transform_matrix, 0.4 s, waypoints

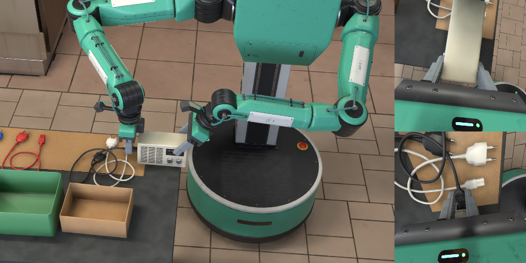R 483 -462 40, 0 -2 -100, -100 -1 0, 19. L 489 -311 76, 0 -59 -80, -100 0 0, 60. Camera 1737 -258 1336, -72 0 -69, -5 100 5
right matrix: 0.012 -1.000 0.000 0.483 -1.000 -0.012 -0.020 -0.462 0.020 0.000 -1.000 0.040; gripper: 0.019
left matrix: 0.005 -1.000 0.002 0.489 -0.805 -0.005 -0.594 -0.311 0.594 0.001 -0.805 0.076; gripper: 0.060

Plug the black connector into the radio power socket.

right matrix: 0.013 -1.000 0.000 0.483 -1.000 -0.013 -0.020 -0.458 0.020 0.000 -1.000 0.035; gripper: 0.000
left matrix: 0.004 -1.000 0.002 0.489 -0.803 -0.004 -0.596 -0.311 0.596 0.001 -0.803 0.076; gripper: 0.050
